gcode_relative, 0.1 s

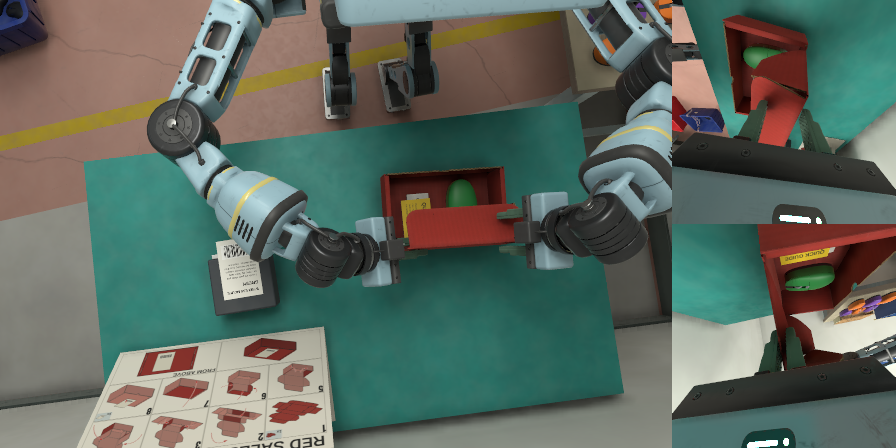R 606 -49 965, 2 82 -57, -100 2 -1, 8. L 600 90 1021, -6 -28 -96, 100 -6 -5, 46. Base. Camera 603 -208 1869, -6 2 -100, 13 99 1

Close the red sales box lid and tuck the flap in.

T1 G91 G1 X0.0 Y0.0 Z0.0 A0.0 B0.0 C0.0 S4.9
T2 G91 G1 X-2.6 Y0.9 Z-0.1 A-0.1 B1.1 C-0.6 S45.5
